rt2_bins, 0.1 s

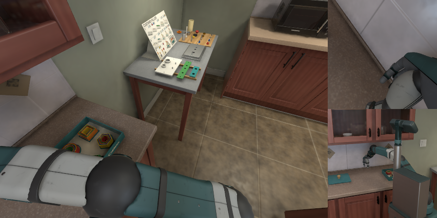R 32 743 980, 0 0 -100, -2 100 0, 28, tips 16 17 125, 15 77 125, 6 44 75. Base. Head 6 50. Camera 18 182 1426, 64 7 -76, 11 -99 0

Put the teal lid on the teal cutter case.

0 128 128 128 128 128 128 181 128 128 128 128 128 128 128 128 128 108 128 128 128 128
